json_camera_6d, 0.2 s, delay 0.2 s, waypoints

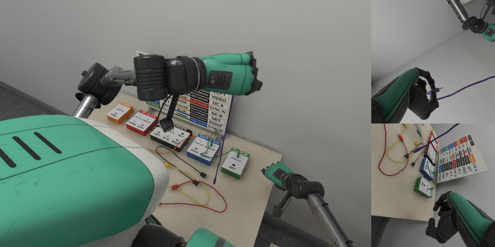R 341 221 815, 38 43 82, -59 -56 57, 10, tips 17 29 107, 18 65 108, 7 44 74, -10 40 66, -22 40 59. L 128 -115 464, 48 -46 74, -87 -35 35, 0, tips 17 -36 106, 22 -54 108, 7 -45 63, -10 -43 56, -22 -42 51. Base. Camera 917, -1 -71 -70
{"right": {"position": [0.341, 0.221, 0.815], "rotation": [-0.709, 0.704, -0.040, -0.593, -0.565, 0.573], "gripper": 0.010, "thumb": [0.017, 0.029, 0.107], "index": [0.018, 0.065, 0.108], "middle": [0.007, 0.044, 0.074], "ring": [-0.010, 0.040, 0.066], "little": [-0.022, 0.040, 0.059]}, "left": {"position": [0.128, -0.115, 0.464], "rotation": [-0.097, 0.814, 0.572, -0.870, -0.349, 0.349], "gripper": 0.000, "thumb": [0.017, -0.036, 0.106], "index": [0.022, -0.054, 0.108], "middle": [0.007, -0.045, 0.063], "ring": [-0.010, -0.043, 0.056], "little": [-0.022, -0.042, 0.051]}, "base": [0.000, 0.000, 0.000]}

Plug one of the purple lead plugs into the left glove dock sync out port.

{"right": {"position": [0.339, 0.221, 0.815], "rotation": [-0.702, 0.711, -0.041, -0.599, -0.559, 0.574], "gripper": 0.010, "thumb": [0.017, 0.029, 0.106], "index": [0.017, 0.065, 0.108], "middle": [0.007, 0.044, 0.074], "ring": [-0.010, 0.040, 0.066], "little": [-0.021, 0.040, 0.058]}, "left": {"position": [0.126, -0.117, 0.465], "rotation": [-0.097, 0.814, 0.572, -0.870, -0.349, 0.349], "gripper": 0.000, "thumb": [0.019, -0.046, 0.102], "index": [0.021, -0.044, 0.100], "middle": [0.007, -0.044, 0.063], "ring": [-0.010, -0.043, 0.056], "little": [-0.021, -0.041, 0.051]}, "base": [0.000, 0.043, 0.000]}
